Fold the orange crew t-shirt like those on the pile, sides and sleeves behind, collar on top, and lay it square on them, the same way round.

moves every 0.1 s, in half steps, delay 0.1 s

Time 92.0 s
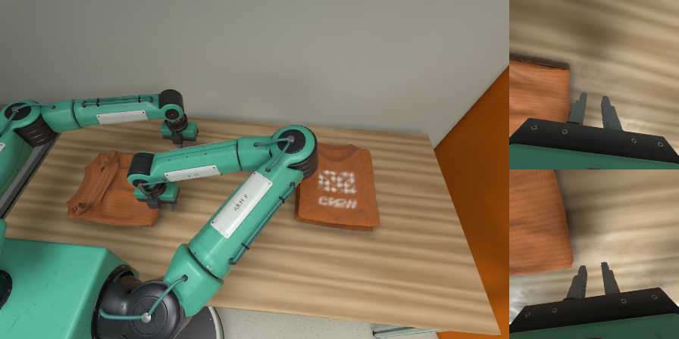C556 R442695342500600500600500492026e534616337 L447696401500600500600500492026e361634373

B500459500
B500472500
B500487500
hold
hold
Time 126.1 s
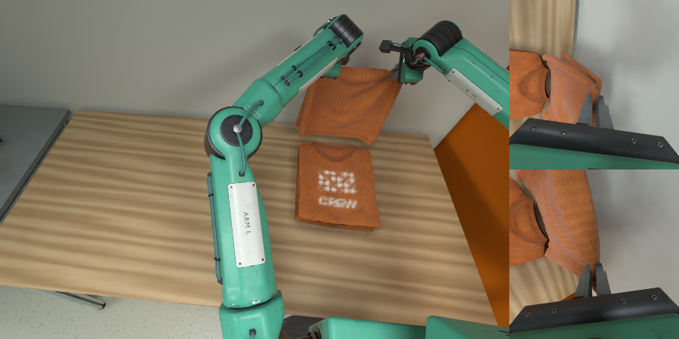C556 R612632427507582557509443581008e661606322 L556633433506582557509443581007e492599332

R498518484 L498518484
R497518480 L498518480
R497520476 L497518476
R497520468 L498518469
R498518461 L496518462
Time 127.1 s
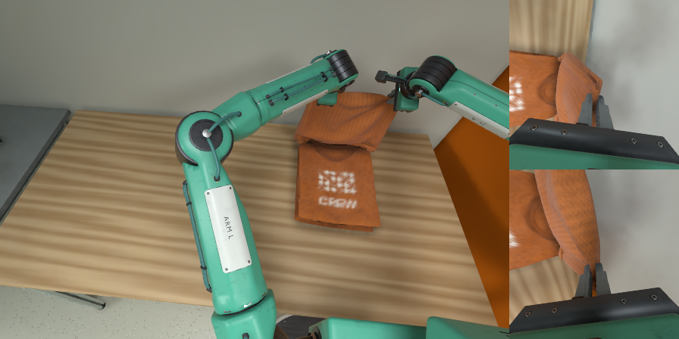C556 R610645411507582557508442581008e674609317 L555646417506582558509442581007e478598328

R497530459 L495532460e480508495
R497532459e517506493 L498532461502500499500e482508495
R498532461 L496532462e482508497
R496530462502500499500 L496532462e483508499
R496532462 L496532462e485508498
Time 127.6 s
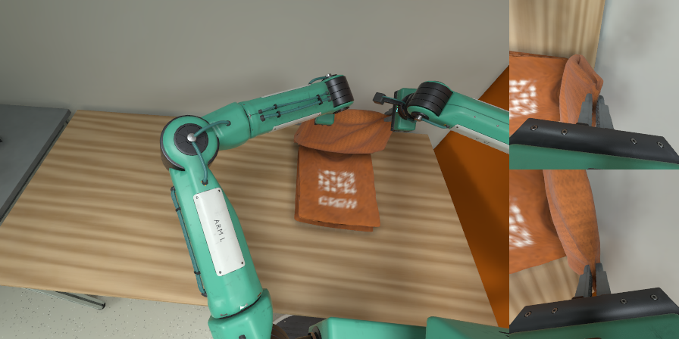C556 R609653401506581558508441581008e680610314 L554655407506581558508441580007e472599326

R496532462 L496532462e487508497
R496532462 L496532462502500499500
R496530462502500499500 L496530462
R496530462 L496530462
R496530462502500499500 L498530461502500499500
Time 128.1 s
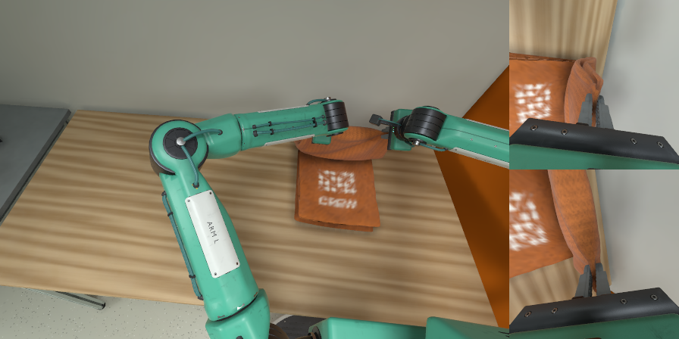C556 R607663391506580559508440580008e684613313 L553664397506580559508441580007e467601325

R498530461 L498532463
R498530461502500499500 L496530464502500499500
R496530464 L496530462e494506500
R496530464502500499500 L496530462502500499500
R496530462 L496530464
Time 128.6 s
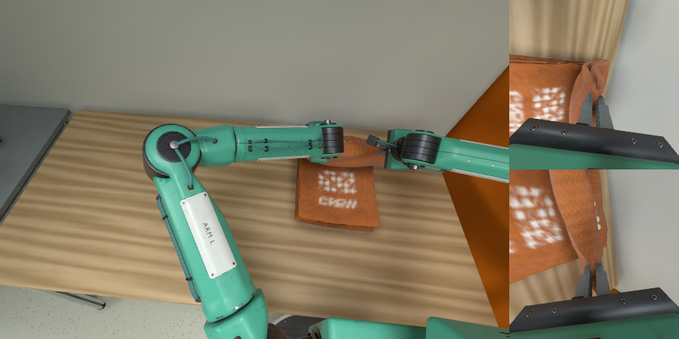C556 R607671382507579561508439579008e687616312 L552673388507579561508439579007e464603324

R496530462502500499500 L496530464502500499500
R496530464 L496530464
R498530463502500501500 L496530464502500501500
R496528464 L496530464
R496528464504500499500e501506502 L496530464504500499500
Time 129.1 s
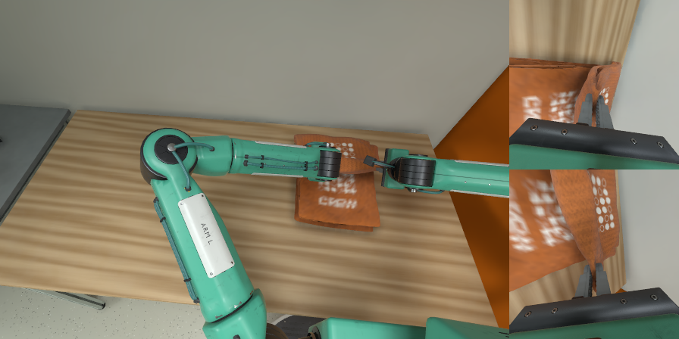C556 R606680372507578562509438578008e689620312 L551681378507578562509438578007e462606324

R496530464504500499500 L496530464504500499500e499512504
R496530464504500499500 L496530464504500499500
R496528464 L499528465
R496530464504500499500 L497530466504498499500
R497528466 L497528466504498501500
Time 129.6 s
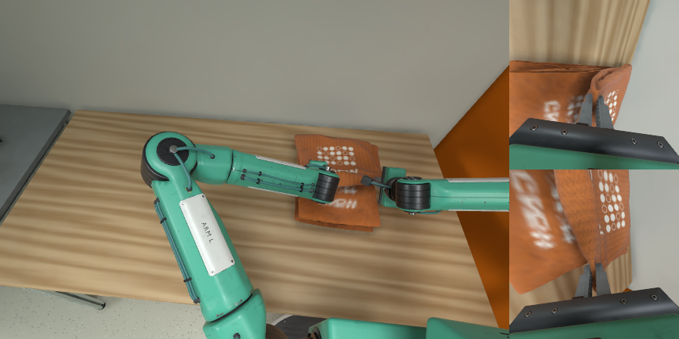C556 R605688363507576565508435575008e689623313 L550690369507576565508435576007e461610326

R497528466504500501500 L497528466504500501500
R497528466504500501500 L497528466504500499500
R497528466504500499500 L497528466504500499500
R497526466504500499500 L497526466504500499500e507516509
R495524468 L497524468
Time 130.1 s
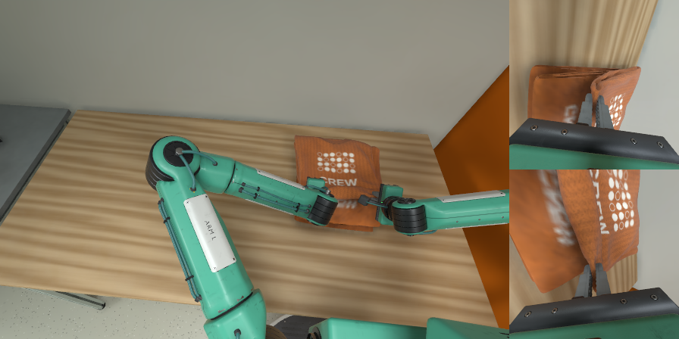C556 R604696355507573568508432573008e688629314 L549697361507573567507432573007e462615328

R497522468502500499500 L498522469504500501500
R498520469504500499500 L496520472
R497518474 L497518474502500499500
R495516476 L498514478502500499500
R498512478502500499500e495506505 L498512480502500499500
